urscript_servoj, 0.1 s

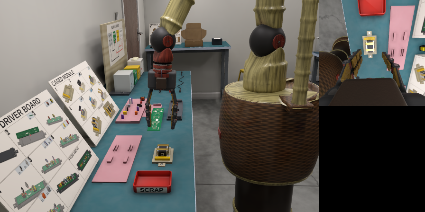R joints -25 0 39 110 1 27 -63, 435 189 951, 6 3 -100, 100 -5 6, 68. Torso joints 261. Camera 394 1150 1339, 4 -94 -33, -100 -3 -4
servoj([-0.4333, 0.0005, 0.6868, 1.9116, 0.0100, 0.4726, -1.0944])
rq_move(123)
set_torso([0.261])

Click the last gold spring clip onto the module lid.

servoj([-0.4371, -0.1123, 0.6988, 1.9875, -0.0033, 0.3455, -1.0795])
rq_move(100)
